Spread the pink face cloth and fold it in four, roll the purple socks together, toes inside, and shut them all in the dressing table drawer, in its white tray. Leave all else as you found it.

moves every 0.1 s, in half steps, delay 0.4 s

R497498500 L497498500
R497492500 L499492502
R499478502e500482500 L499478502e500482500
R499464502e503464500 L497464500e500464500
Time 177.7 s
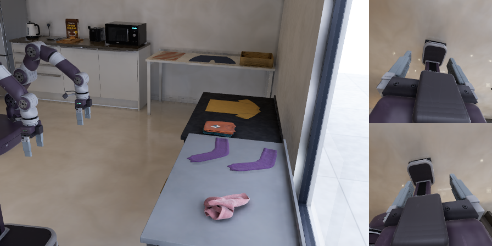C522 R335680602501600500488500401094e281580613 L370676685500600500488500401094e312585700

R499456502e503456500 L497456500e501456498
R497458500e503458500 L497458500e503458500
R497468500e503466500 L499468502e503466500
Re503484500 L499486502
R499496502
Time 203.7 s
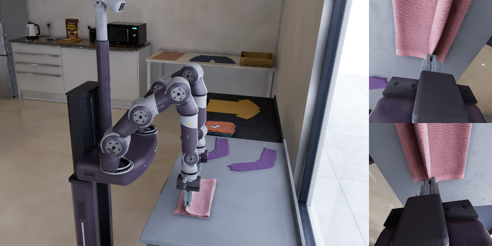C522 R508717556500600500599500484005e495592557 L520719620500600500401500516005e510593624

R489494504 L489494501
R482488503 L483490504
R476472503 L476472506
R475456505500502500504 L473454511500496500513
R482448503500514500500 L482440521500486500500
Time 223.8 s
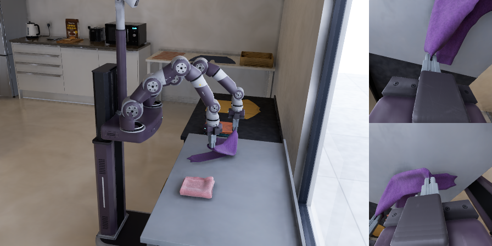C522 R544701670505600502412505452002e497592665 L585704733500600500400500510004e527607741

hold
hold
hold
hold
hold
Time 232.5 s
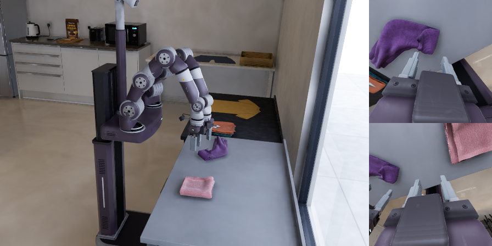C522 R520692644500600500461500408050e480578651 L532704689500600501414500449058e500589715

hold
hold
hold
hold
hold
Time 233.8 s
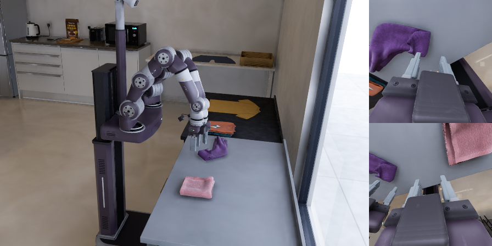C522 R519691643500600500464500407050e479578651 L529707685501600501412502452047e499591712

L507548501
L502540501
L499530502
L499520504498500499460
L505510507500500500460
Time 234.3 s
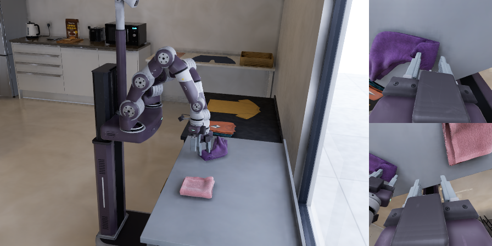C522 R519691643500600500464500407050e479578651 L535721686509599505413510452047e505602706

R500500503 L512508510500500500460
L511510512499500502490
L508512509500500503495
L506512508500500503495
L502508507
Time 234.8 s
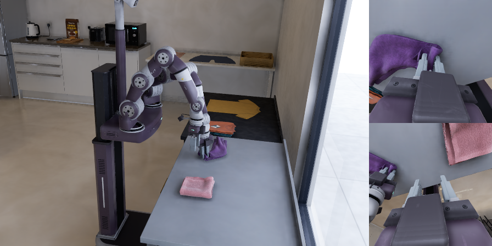C522 R519691643500600500464500407050e480578651 L537726686510599505413512452009e507607704

L504496508498498506500
L508482512495496509500
L519464518490492515500
L525450523486488522500
L532458527481486529500
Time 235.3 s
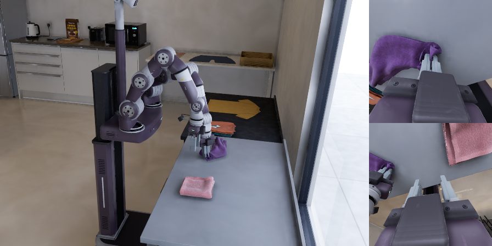C522 R519691643500600500464500407050e480578651 L539726687509599505413510452008e509607705

L536480528479484532500
L536502528477484530500
L533516526478486529500
L523518519483490520500
L512514513490494512523
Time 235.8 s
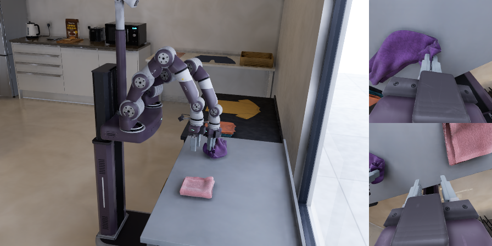C522 R519691643500600500464500407050e479578651 L545717693490599492419487443007e514603716

L503504505495496506500
L497494500499498502526
L499484502504500495500
L500474503509500489511
L493460499515500482500
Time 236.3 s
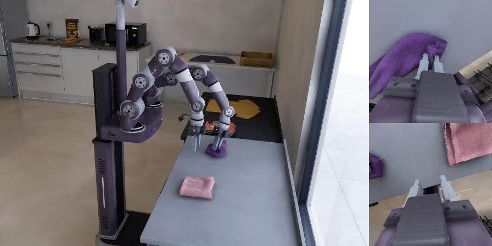C522 R519691643500600500464500407050e479578651 L552721698472593476429463440029e526613727

L481448492522500474506
L464446480523500472500
L452450473522500474500
L457464477518500481500
L469478484513500488500
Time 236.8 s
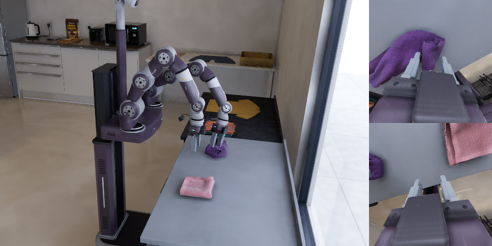C522 R519691643500600500464500407050e479578651 L551714698481597484427475437058e522607725

L485490493
L494496498501500498500
L499498502
hold
L499500502500500500496
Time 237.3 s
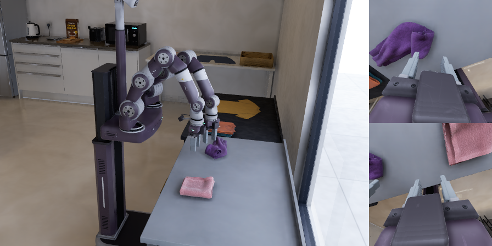C522 R519691643500600500464500407050e480578651 L542704692500600500424500435058e506593717

L503510503501502498500
L510524503504504495500
L519544503506506492500
L524558502507508488500
L519562503506508490500
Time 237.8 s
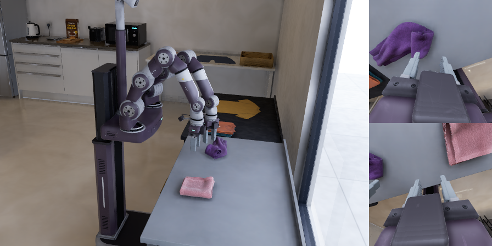C522 R519691643500600500464500407050e480578651 L542704692500600500424501435054e506592717

L512558502505506494497
L506548502503502497497
L500542503
R499498502 L497532503
L499520502498500499460
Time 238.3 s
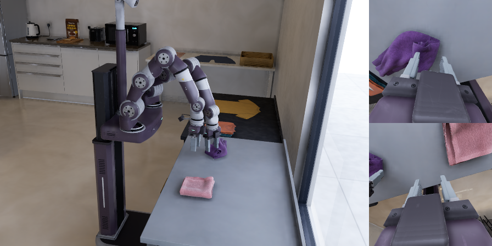C522 R519691643500600500464500407050e479578651 L547718693507600506421509440054e511602712

L503512505498500499460
L507514511499500502490
L508516512500500503493
L510514513500500503493
L505514509499500502495
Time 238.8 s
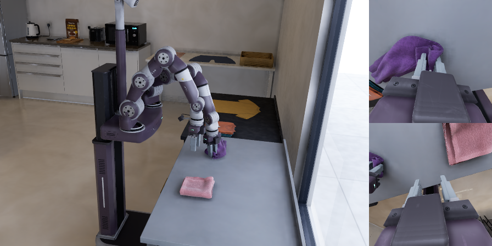C522 R519691643500600500464500407050e480578651 L549725693509599507421512440014e514609710

L502512507499500502495
L501502508496498505500
L502488513494492508500
L506468518491484511500
L508452525487476512500
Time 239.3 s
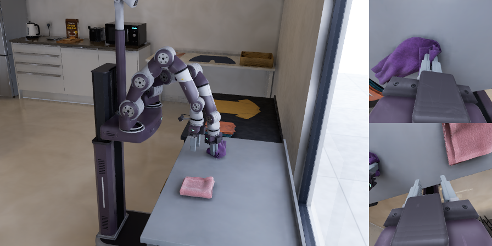C522 R519691643500600500464500407050e480578651 L550725694509599507421511440009e515609711

L510454529484472513500
L512464529483468514500
L512480529483468514500
L512494529481468513500
L512504529480468514500
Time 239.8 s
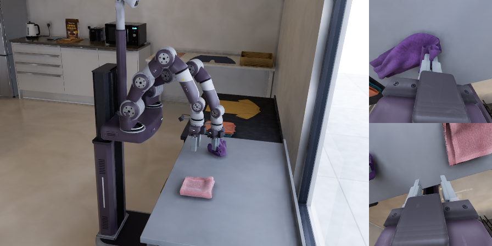C522 R519691643500600500464500407050e480578651 L552718699500600499429499429008e516605717

L512508529478470513500
L514514527478470510500
L512518526479472509500
L507516519485480506500
L504508511492488504522
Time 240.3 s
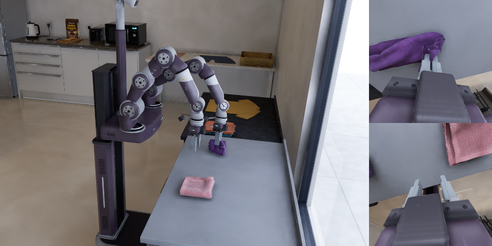C522 R519691643500600500464500407050e479578651 L556716706490597480455478414008e521603729

L500500503496494502500
L498494499499496502516
L497484500507498498500
L497474503514500496512
L493458496522502492500
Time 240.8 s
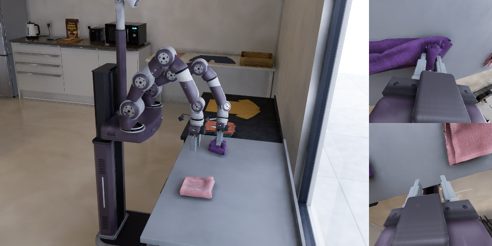C522 R519691643500600500464500407050e479578651 L559719711489593465473463411030e526608738

L487448484532500490506
L480446465535500490500
L475450453535500490500
L476464457528500492500
L485476469517500496500
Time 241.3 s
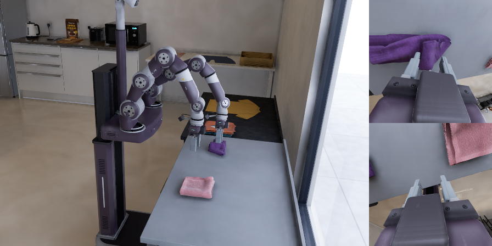C522 R519691643500600500464500407050e479578651 L558713711493597476473475407059e522603736

L492488485507500498500
hold
hold
hold
L499506502501506498500
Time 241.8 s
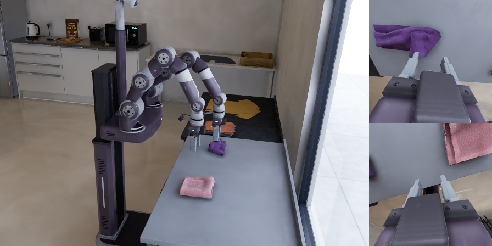C522 R519691643500600500464500407050e480578651 L553703701500600500472500404059e511594723

L500514503504514498497
L502526504505524497500
L505536504507532495500
L506542505507538495500
L506544505508538496500
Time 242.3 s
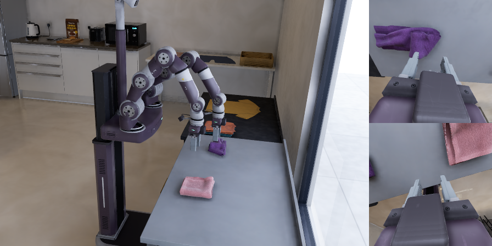C522 R519691643500600500464500407050e480578651 L553704701501600501469501405059e511594722

L503546505507530495500
L502548504504520495500
L500548503503510497500
L499546502501504498500
L499534502
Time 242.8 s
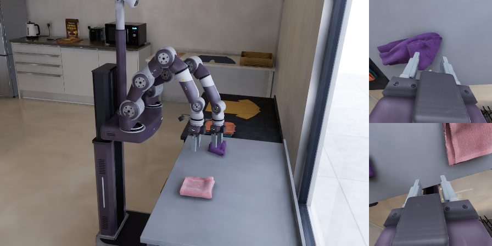C522 R519691643500600500464500407050e479578651 L555715702505600507441508419056e514601719

L500522503500500500460
L504512508500500500460
L507512514499500502460
L505514512499500502491
L504512514
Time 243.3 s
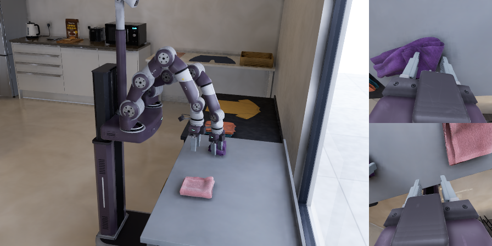C522 R519691643500600500464500407050e479578651 L555726702507599508436511424055e518610716

hold
L501510508499498502495
L499498510495496503495
L499482517492492506500
L500458528487484510500
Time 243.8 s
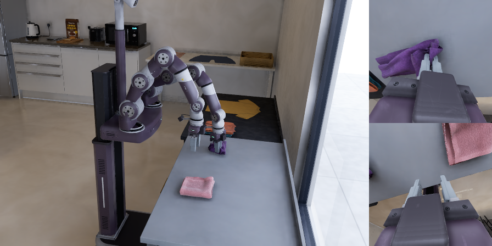C522 R519691642500600500464500407050e480578651 L558726704507599509436512424009e519611717

L499438536481478510500
L500444544477472512500
L500462550476466513500
L503486549473466514500
L504502548473468514500
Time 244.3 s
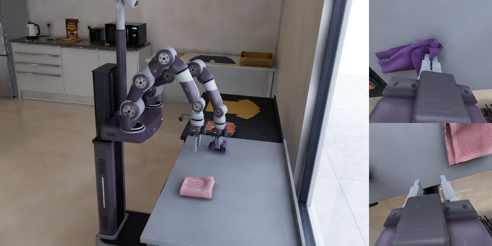C522 R520691643500600500464500407050e480578651 L558720708502600502443502418007e519607722

L504514545473470511500
L501522543475472508500
L499520533481478505500
L499514520486484504527
L498504506
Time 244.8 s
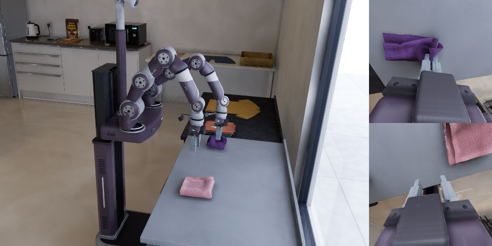C522 R519691643500600500464500407050e480578651 L559714721493597477470476408007e521601739

L498494499500498500531
L497484500507500498500
L496474502514500499511
L494458495524500497500
L491446482532500496506
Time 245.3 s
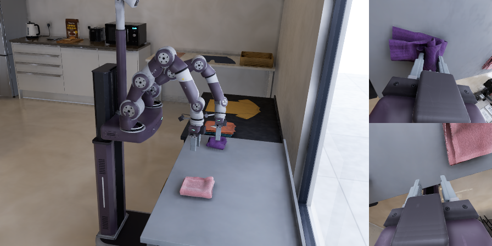C522 R519691643500600500464500407050e479578651 L559718727494593463485463408041e525606749

L484446463536500494500
L480452449535500493500
L483464455525500495500
L487476468517500499500
L493488486508500499500
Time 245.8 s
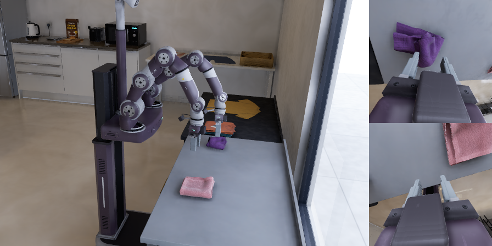C522 R519691643500600500464500407050e479578651 L558708725497598482485482403058e519597743

L498496496
L497500500500500500500
hold
hold
R500498500500494497500 L499510504503506500500
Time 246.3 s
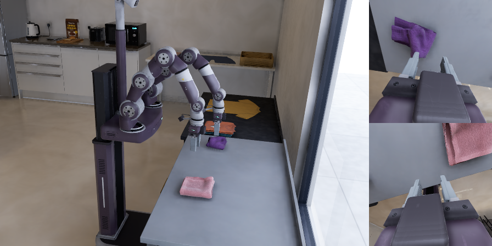C522 R519691643500600500464500407050e480578651 L555701716500600500484500401058e512591731

R506500500498486496500 L502526510504512498500
R511502499498478493500 L503546515508522496500
R515502497496468489500 L505562519511528496500
R517500496495462488500 L503568518511526496500
R519500495495460488500 L502564513508518496500
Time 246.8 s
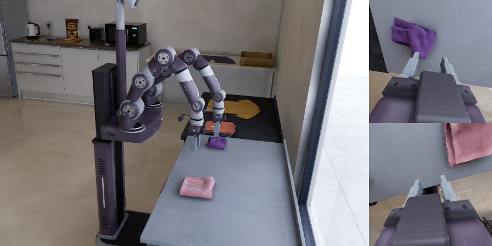C522 R520691643501600500467501406050e479578651 L555703716500600502481502402058e512592731

R519502495495460488500 L499556507505510497500
R518502497492462488500 L499548504
R518502497490462487500 L499536502
R520502498489460488500 L499524502500500500460
R521502497489460488500 L501516508499500502460
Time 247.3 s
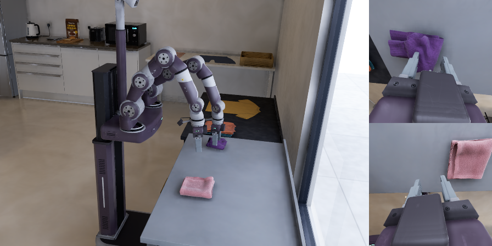C522 R525692642511599498499498400050e479578651 L556720720503600509462510408058e519602728

R524502497489462488500 L506516515497500500460
R522502495488462490500 L503518515496500502490
R521502497488462490500 L501518511497500503490
R523502498486462488500 L501518511497500503490
R523500498483464489500 L498518509496500502492
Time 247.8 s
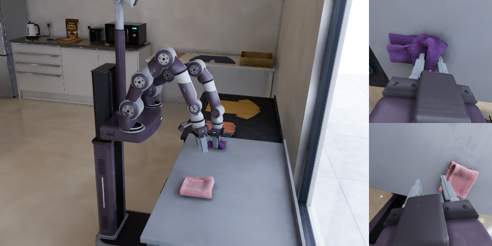C522 R530693641524597495535487407050e480579651 L557725722505599511462512409022e522608726

R520500498483466489500e494510500 L498508509496500502492e509510502
R520500498485468490500e490512499 L499498510495498503493e507492511
R520500498483468489500e496508499 L501478517488496505493e501480527
R518500497482468487500 L503454524484494507494
R515500497479468490500 L505444531481492507500
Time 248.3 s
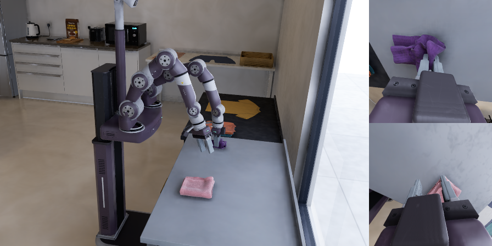C522 R536694639536593493562471427050e482581650 L557725723505599510461511408014e522607728

R515500497478466489500e493518502 L507450538476488506500e497480529
R515500497478466489500 L511470543472486508500
R515500497479468490500 L513488547468486510500
R515500497484474491500 L514506546468488510500
R510502498487482494500 L514520543469488508500
